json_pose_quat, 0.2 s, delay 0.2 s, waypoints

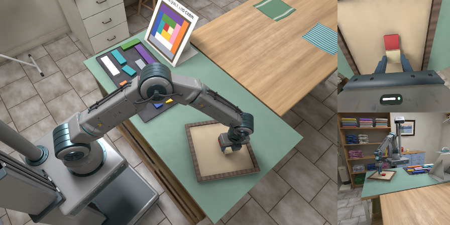R 516 -402 56, 0 0 -100, 80 -60 0, 39. Base. Camera 64 -461 973, 38 35 -86, 69 -73 1
{"arm": {"position": [0.516, -0.402, 0.056], "rotation": [0.000, 0.895, 0.446, 0.002], "gripper": 0.039}, "base": [0.000, 0.000, 0.000]}

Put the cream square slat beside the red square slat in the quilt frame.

{"arm": {"position": [0.516, -0.400, 0.043], "rotation": [-0.002, 0.893, 0.451, 0.002], "gripper": 0.053}, "base": [0.000, 0.000, 0.001]}
